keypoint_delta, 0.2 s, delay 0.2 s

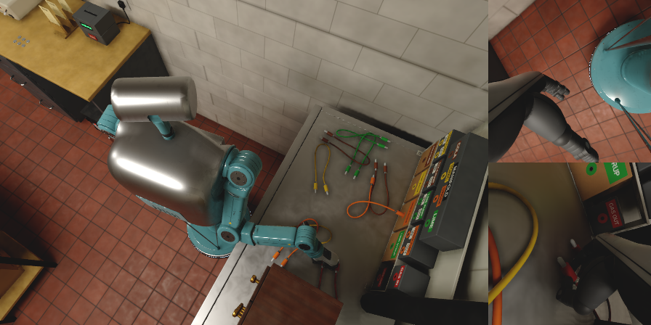R 251 1224 69, -10 94 -33, 96 0 -27, 2, tips 18 34 105, 18 59 107, 6 43 71. L -447 1625 578, -25 66 -71, -10 -75 -66, 96, tips 15 12 123, 21 -106 124, 4 -106 125. Base. Camera 2282, -4 92 39, 100 5 0

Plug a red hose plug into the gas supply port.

R500477500505499498496499500t500504499i501494498m500500495 L500500500m500500500 B500500500
